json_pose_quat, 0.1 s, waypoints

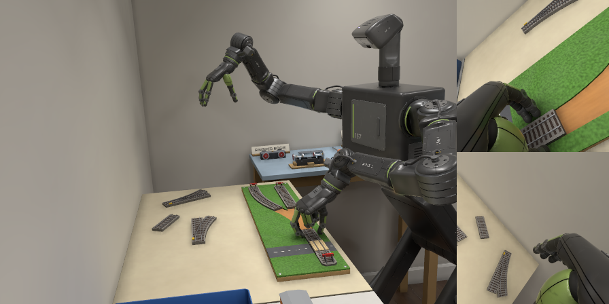R 451 -371 360, 0 0 -100, 100 0 0, 96, tips 15 -12 123, 21 106 124, 4 106 125, -13 107 122, -28 104 102. L 380 106 31, -1 0 -100, -97 25 1, 39, tips 15 -19 124, 24 -73 125, 7 -73 125, -10 -43 56, -22 -42 51. Base. Camera 985 1099 572, -34 -91 -25, -93 37 -7
{"right": {"position": [0.451, -0.371, 0.360], "rotation": [0.001, -0.708, -0.706, -0.001], "gripper": 0.096, "thumb": [0.015, -0.012, 0.123], "index": [0.021, 0.106, 0.124], "middle": [0.004, 0.106, 0.125], "ring": [-0.013, 0.107, 0.122], "little": [-0.028, 0.104, 0.102]}, "left": {"position": [0.380, 0.106, 0.031], "rotation": [0.004, 0.611, -0.791, -0.002], "gripper": 0.039, "thumb": [0.015, -0.019, 0.124], "index": [0.024, -0.073, 0.125], "middle": [0.007, -0.073, 0.125], "ring": [-0.010, -0.043, 0.056], "little": [-0.022, -0.042, 0.051]}, "base": [0.000, 0.000, 0.000]}

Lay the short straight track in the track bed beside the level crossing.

{"right": {"rotation": [0.000, -0.708, -0.706, -0.001]}, "left": {"position": [0.376, 0.107, 0.031], "gripper": 0.040, "thumb": [0.015, -0.018, 0.124], "index": [0.024, -0.074, 0.125], "middle": [0.007, -0.074, 0.125], "ring": [-0.011, -0.043, 0.055], "little": [-0.022, -0.041, 0.051]}}
